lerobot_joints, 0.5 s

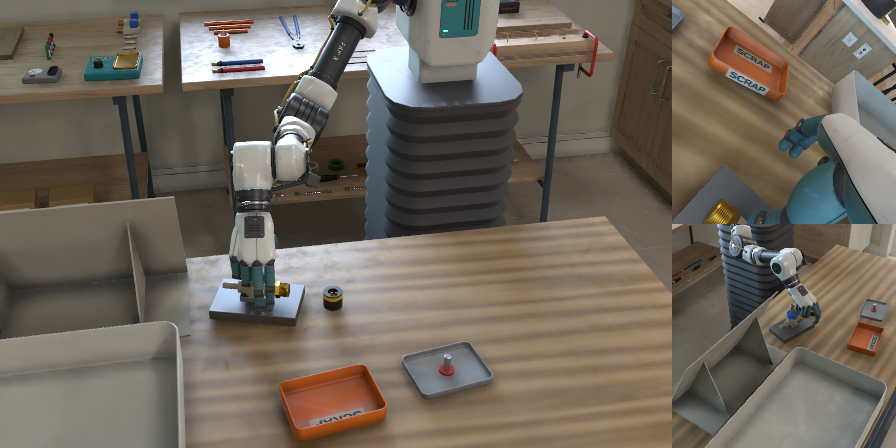R joints 31 34 75 31 -70 -2, 570 -487 85, 1 0 -100, 99 -11 1, 69, tips 23 6 125, 23 90 125, 6 90 125, -10 40 66, -21 39 60. Torso joints 386. Base. Camera 1708 -554 945, -83 14 -54, 17 99 0
{"j1.pos": 31.4, "j2.pos": 33.7, "j3.pos": 75.0, "j4.pos": 31.2, "j5.pos": -70.2, "j6.pos": -2.3, "grip.pos": 72, "thumb_x.pos": 22.9, "thumb_y.pos": 5.6, "thumb_z.pos": 125.1, "index_x.pos": 23.3, "index_y.pos": 90.1, "index_z.pos": 125.1, "middle_x.pos": 6.4, "middle_y.pos": 89.7, "middle_z.pos": 125.5, "ring_x.pos": -9.7, "ring_y.pos": 39.8, "ring_z.pos": 66.3, "little_x.pos": -20.9, "little_y.pos": 38.8, "little_z.pos": 59.6, "t1.pos": 385.9, "forward.pos": 0.0, "left.pos": 0.0, "turn_left.pos": 0.0}

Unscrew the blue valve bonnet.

{"j1.pos": 25.5, "j2.pos": 37.2, "j3.pos": 81.6, "j4.pos": 34.3, "j5.pos": -70.5, "j6.pos": 1.0, "grip.pos": 79, "thumb_x.pos": 12.5, "thumb_y.pos": -1.4, "thumb_z.pos": 123.5, "index_x.pos": 23.7, "index_y.pos": 90.3, "index_z.pos": 125.4, "middle_x.pos": 6.4, "middle_y.pos": 89.9, "middle_z.pos": 125.5, "ring_x.pos": -9.8, "ring_y.pos": 39.7, "ring_z.pos": 66.3, "little_x.pos": -20.7, "little_y.pos": 38.8, "little_z.pos": 59.5, "t1.pos": 385.9, "forward.pos": 0.1, "left.pos": -0.3, "turn_left.pos": 0.0}
